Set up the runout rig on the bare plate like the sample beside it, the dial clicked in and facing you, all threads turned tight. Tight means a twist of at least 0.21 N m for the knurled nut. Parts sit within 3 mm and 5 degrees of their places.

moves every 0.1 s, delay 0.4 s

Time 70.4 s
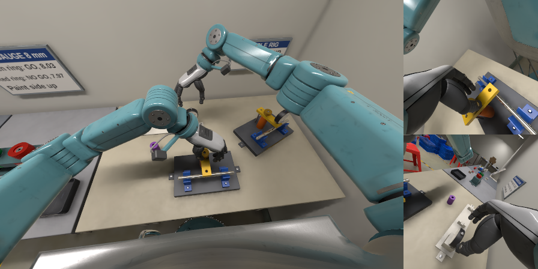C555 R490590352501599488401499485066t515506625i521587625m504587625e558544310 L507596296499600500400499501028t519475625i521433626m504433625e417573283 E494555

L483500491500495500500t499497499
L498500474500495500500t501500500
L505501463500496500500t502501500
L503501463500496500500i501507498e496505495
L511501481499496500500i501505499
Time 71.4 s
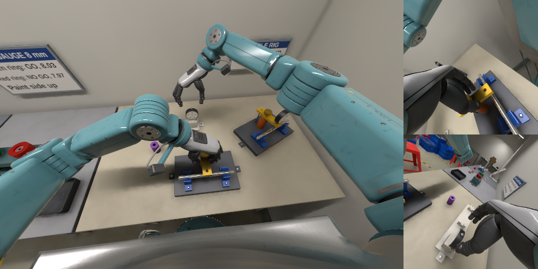C555 R491589352501599488401499485066t515506625i521587625m504587625e559544310 L505596293501600500401501484026t515474624i521433625m504432625e414574281 E494555

L485500521501495500500t490494499m500499500
L476500507501496500500t493491498
L485500488500496500500t498496499
L503500474500495500500t501500500
L512501465499496500500t502501501
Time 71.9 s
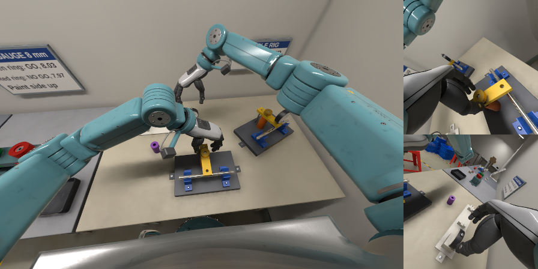C555 R490589351501599488401499485066t515506625i521587625m504587625e558544310 L505596304500600500403500475032t517479625i521432625m504432625e417573283 E494555

L511501464499496500500i501507499
L515501484500496500500i500505499m500505499
L521500508500496500500i500501500m500507499
L511500520499496500500m500502500
L496500520500496500500
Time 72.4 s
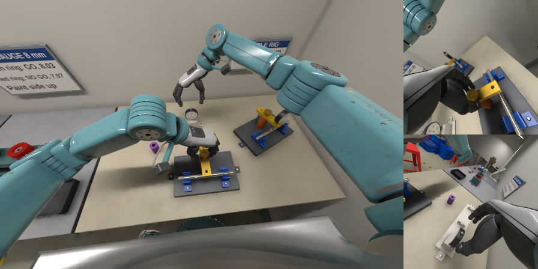C555 R490590351501599488401499485066t515506625i521587625m504587625e558544310 L503596295500600500406500467031t514474624i521430626m504426626e412575280 E494555

L491500513501497500500
L495500507t494499499
Lt492497499
Lt492495498
Lt492493498
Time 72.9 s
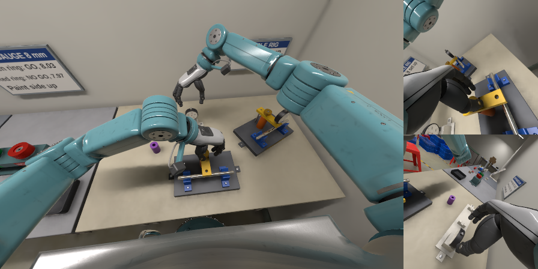C555 R490589352501599488401499485066t515506625i521587625m504587625e558544310 L507596299500600500409500460028t521476625i521432625m504433625e418576282 E494555

Lt492492498
Lt493491498
Lt494489498
Lt495488498
Lt496487498
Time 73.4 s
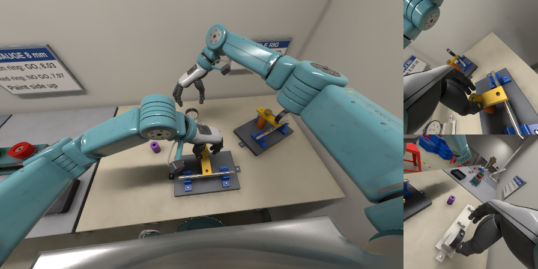C555 R490589352501599488401499485066t515506625i521587625m504587625e558544310 L506596299500600500409500459032t517480625i521432625m504433625e418575282 E494555

Lt496486498
Lt497485497
L501500508500501500500
L500500517500503500500t498484497
L493500519501504499500t499483497
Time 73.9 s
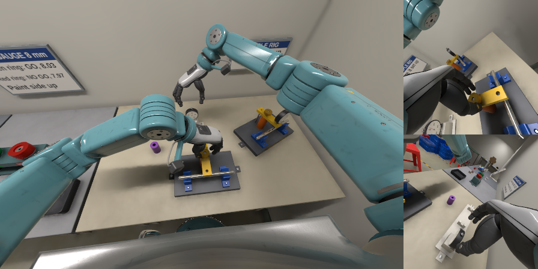C555 R491589352501599488401499485066t515506625i521587625m504587625e558544310 L506596299500600500409500459032t513479625i521432625m504433625e417575282 E494555

L479500510t502484497
L479500494500501500500t503495499
L497500480t503507502
L512500471t503510502
L514501462t502509502
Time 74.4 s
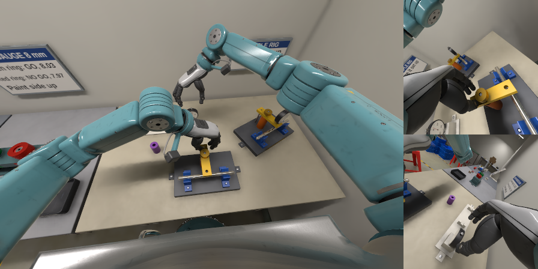C555 R490590351501599488401499485066t515506625i521587625m504587625e558544310 L503596304500600500407500462019t511466623i521432625m504433625e416574282 E494555

L512500473i501507499
L519501497
L517501517t500501500i500501500m500504499
L503500522i500499500m500501500
L491499521
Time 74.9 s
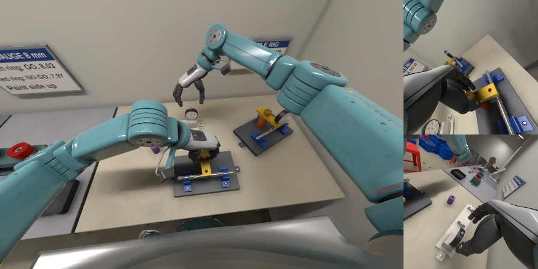C555 R490589351501599488401499485066t515506625i521587625m504587625e558544310 L503596293500600501407500462028t515473624i521432626m504427627e413576280 E494555

L491500524
L488500523t491497499
L477500513t490491498
L479500495t495492498
L497500480t500498500
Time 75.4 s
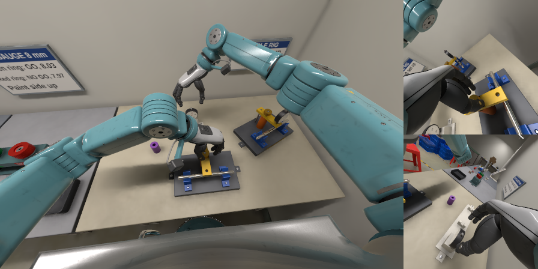C555 R490589352501599488401499485066t515506625i521587625m504587625e558544311 L506596300500600500407500463032t523479625i521432625m504433626e418575283 E494555

L511500471t502500501
L513501463i500506499
L512501474i500508499m500501499
L519501497i500503500m501507498
L517500516i500499500m501505498
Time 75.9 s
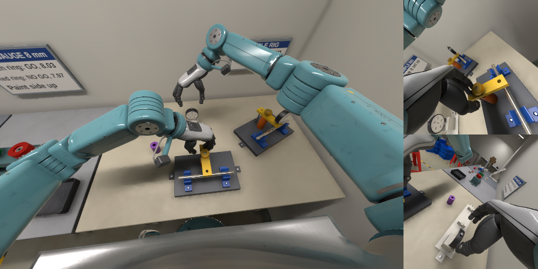C555 R490590351501599488401499485066t515506625i521587625m504587625e558544310 L501596300500600501407500462029t513473624i521426626m504433626e412574279 E494555

L503500521i500499500m500501500
L489500520i500499500
L485500523
L485500523t492498499m500499500
L484500516t493494498
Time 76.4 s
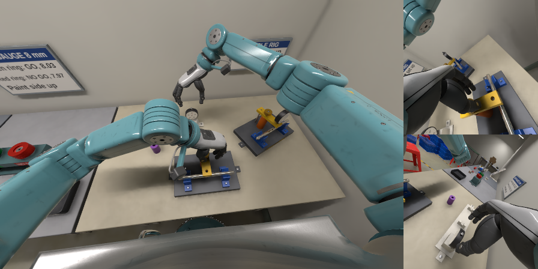C555 R490590351501599488401499485066t515506625i521587625m504587625e558544310 L508596296500600500407500463027t516474625i521433625m504433625e419576282 E494555

L489500499
L500500481t501500500
L511501469
L515501463
L513500473i500504499
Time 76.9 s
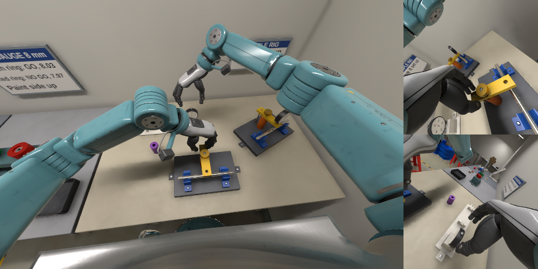C555 R490590351501599488401499485066t515506625i521587625m504587625e558544310 L501596305500600500407500462027t514474624i521432625m504432625e413574281 E494555

L511500495i500501500m501503499
L504500519m500501500
L493500535
L484500534
L480500525
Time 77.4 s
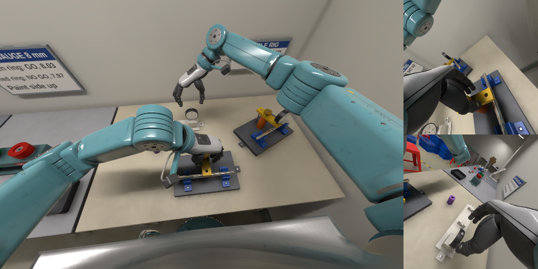C555 R490589352501599488401499485066t515506625i521587625m504587625e558544310 L506596292500600500407500463028t515474624i521432625m504431625e417577281 E494555

L488501504t497496499
L501500481
L511500468t500499500
L515500463
L513500474i501504499
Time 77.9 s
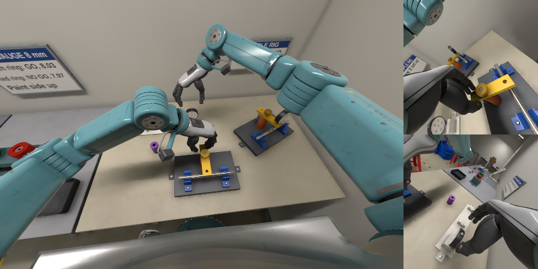C555 R490590351501599488401499485066t515506625i521587625m504587625e558544310 L501596305500600500407500463028t515475624i521432626m504432625e414574281 E494555

L511500495m501503499
L504500519
L493500536i500499500
L484500535
L480499525
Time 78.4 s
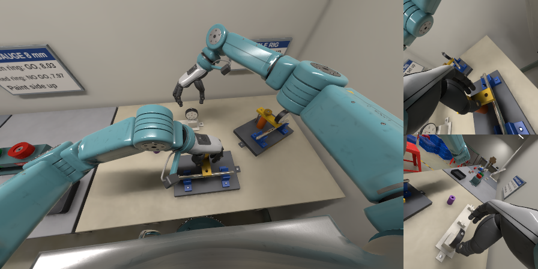C555 R490589352501599488401499485066t515506625i521587625m504587625e558544310 L506596292500600500407500463027t515474624i521433625m504431625e417577281 E494555

L488500504t495496499
L501500482t499499500e496501497
L511500468e505504499
L514500464i500502500e510507500
L511500474t500503500i500501500m500498500e510506501
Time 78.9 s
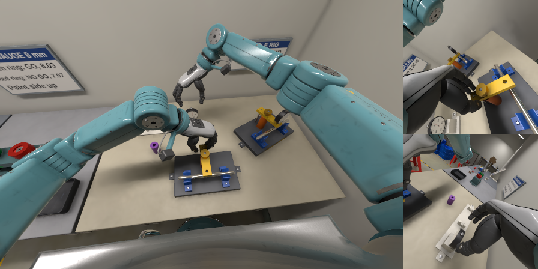C555 R490590351501599488401499485066t515506625i521587625m504587625e558544310 L501596305500600500407500462028t516475624i522432625m505432625e414574281 E494555

L506500494
L501500511i500498500
L497500518
L495500515
L497500507
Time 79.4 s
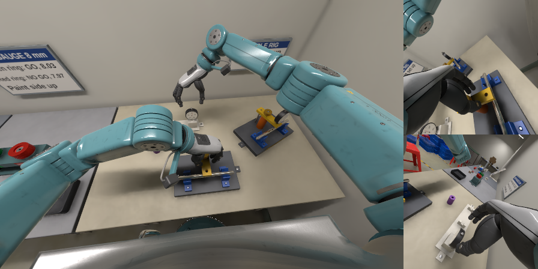C555 R490590352501599488401499485066t515506625i521587625m504587625e558545310 L505596292500600500407500463030t515475625i521431625m505430625e416577281 E494555

L499500502
hold
hold
L499500503500493500500t501502500i500498500m500498500
L498500505500486500500
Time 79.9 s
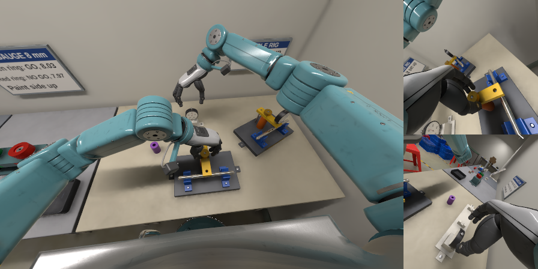C555 R490590352501599488401499485066t515506625i521587625m504587625e558545310 L504596298500600500407500463032t515477624i521430625m504430625e415575281 E494555

L499500503500483500500
L500500500500483500500
L500500499500482500500
L500500500500482500500
L500500500500483500500
L500500500500484500500t500496500i500503500m500503500
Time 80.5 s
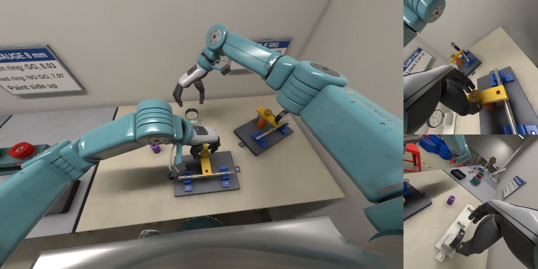C555 R490590352501599488401499485066t515506625i521587625m504587625e558545310 L504596299500600500416500446036t515479624i521428625m504428625e416576281 E494555

L500501500501490500500t500494500i500505500m500505500
Li500505500m500505500
L500501500t500495500i500505500m500505500
L500501500t500501500i500505500m500505500
Li500503500m500505500
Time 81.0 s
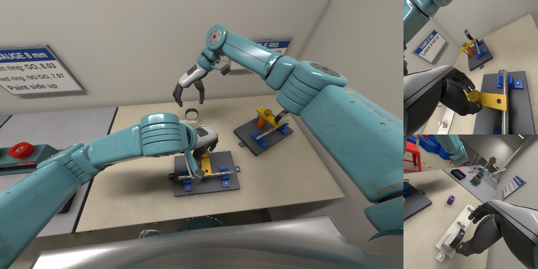C555 R490590352501599488401499485066t515506625i521587625m504587625e558545310 L504596299500600500437500423033t515477624i521429625m504429625e421579281 E494555

Li499500500m500505500
Lt500493498i499505498m500502499
L499500500499501500500t501481495i499513496m500505497
L500500500499508500500t502475492i499517494m500507496
L500499500500515500500
L500498500501519500500
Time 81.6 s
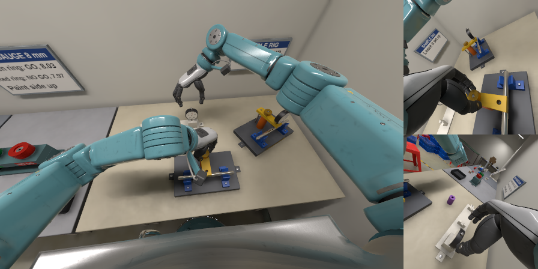C555 R490590352501599488401499485066t515506625i521587625m504587625e558545310 L504597299500600501437501422025t515475625i521434626m504437626e422580280 E494555

L500498500500519500500t502476492i500517494m500507497
L500498500500519500500t502473491i500519493m500508497
L500498500500519500500t502470489i500522492m501509496
L500498500500520500500t503468487i499523491m501509496
L500498500500520499500
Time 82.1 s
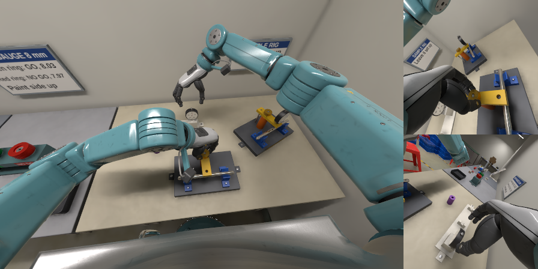C555 R490590352501599488401499485066t515506625i521587625m504587625e558545310 L504597299500600500422500438021t516472624i520436625m504438625e419578280 E494555

L500498500500519499500
L500499500500519500500t502469487
L501499500500519500500
L501498500500519500500
L500498500500520500500
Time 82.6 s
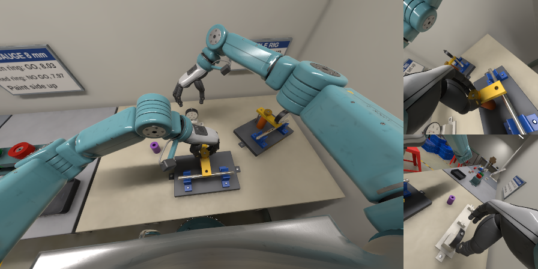C555 R490590352501599488401499485066t515506625i521587625m504587625e558544310 L504597299500600500405500469020t516472624i520436625m504438624e414575281 E494555

L500498500500520500500
L501498500500520500500
L501499500500520500500
L500499499500520500500t497469487m501507497
L500498499501519500500
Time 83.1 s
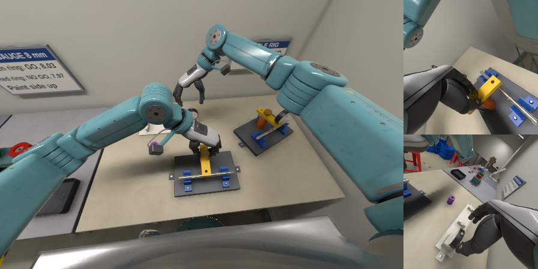C555 R490590352501599488401499485066t515506625i521587625m504587625e558544310 L504597299500600500400500504020t518472624i519435625m504439624e415572283 E494555

L500498499500519501500
L500499499500520501500
L500499499500520500500t494469487i501525490
L500498499500519500500
L500498499500513500500
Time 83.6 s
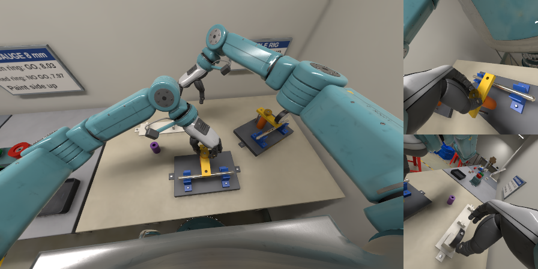C555 R490590352501599488401499485066t515506625i521587625m504587625e558544310 L504597299501600500407500538019t520471624i519435625m504440624e419570286 E494555

hold
Lt491469487m500506498
hold
R500501500 Lt496477492i501519493m501504498
R500506500 L500499500t497492498i501507498m501501499
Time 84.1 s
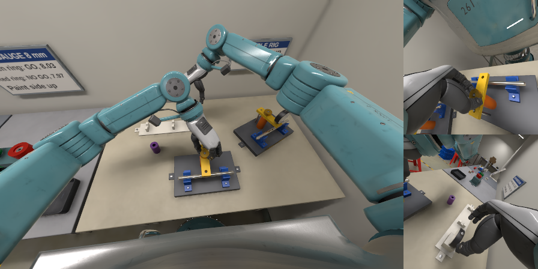C555 R490590352501599488401499485066t515506625i521587625m504587625e558544310 L504597299501600500422500562019t521472624i519435625m504440624e425568288 E494555

R500513499 L500500500t500501500i500499500m501499500
R499520499 Lt499501500m500498500
R499525499 L499499499t499502500i499499500m500498500
R499522499 Lt499502500i500498500m500497500
R500517500t500503500i500497500m500497500 Lt498504500i500495500m500493500
R501510500t500505500i500495500m500495500 L500499500t496509500i501490500m500485500
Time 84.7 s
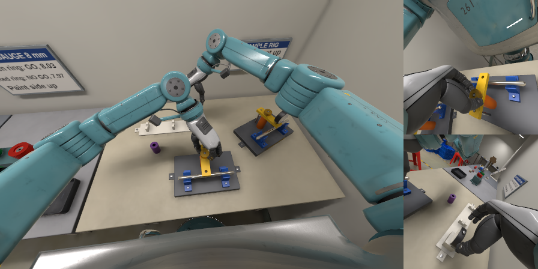C555 R490593352501599488401499485066t515506625i521587625m504587625e558546310 L504597299501600500422500562022t522473624i519433626m504440624e426568289 E494555

R500506500m500495500 L500498500t496507500i502493500m500488500
R500503500t500504500i500495500m500495500 L499492500t496504500
R500502500t500504500i500495500m500495500 L494486499501498500500m500499500
R500501500t500504500i500495500m500495500 L481482498502492499500i501500500
Rt500504500i500499500m500495500 L467482497503486498500
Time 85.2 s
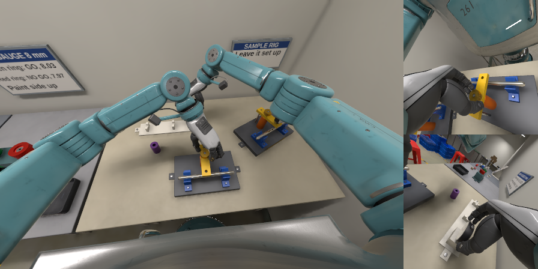C555 R490603351501599488401499485059t515510625i521583625m504584625e557551309 L504596299500600500422500563039t519480624i519425626m504427625e426568289 E494555

Rt500503500i500498500m500499500 L457483495504483497500
Rt500510499i499494499m500498499 L454485494504482497500
Rt501517497i499489498m501495498 L454486494504481498500e447492471
Rt501518497i499488498m501494498 L455487495504481499500
Rt501519497i500487498m500492499 L455487495504481499500
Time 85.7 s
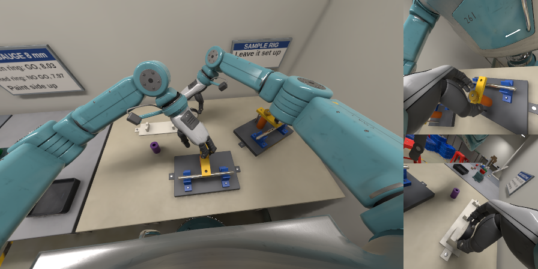C555 R490603351501599488401499485051t515513625i521579626m504578626e556552309 L494588298502600504414500551044t516483624i521424626m504424625e417566287 E494555

Rm500492499 L457489494504482499500
L466496495504487500500
R500498500 L478503497502493500500
R500491500 L490504499500497500500
R500481500
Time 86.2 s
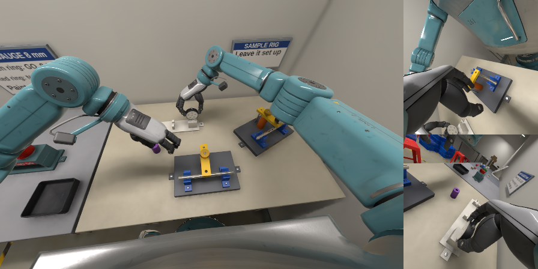C555 R490603351501599488401499485048t515515624i521578625m504578625e557552309 L470581295503599514402500518044t516483624i521424626m504424625e389562270 E494555

R500470500e504482503 L500500500
R501464497
R504462483
R507466466
R511472455
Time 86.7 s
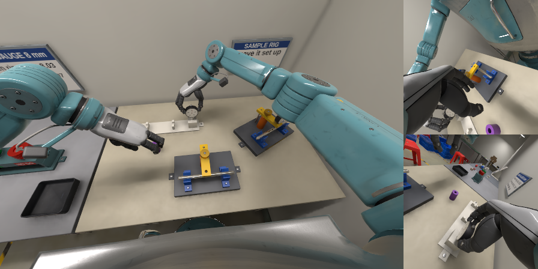C555 R490598351501599488401499485048t515515624i522577625m504578625e557550309 L462581294502599516400500508044t516483624i521424626m504424625e380559259 E494555

R512479448e544493494
R511483446e540492492
R511484445e535493491
R512485446e529493491
R512485446e526492491
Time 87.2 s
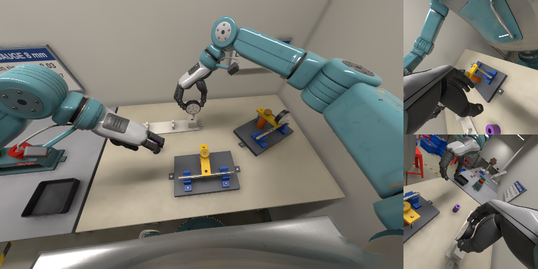C555 R494581336501599489401500485048t515515624i522577625m504578625e572543309 L462581294502599516400500508044t516483624i521424626m504424625e380559259 E494555

R511486446e523492491
R511489445e518493492
R511498447t503519497e517497492
R511509452e514501492
R507516469
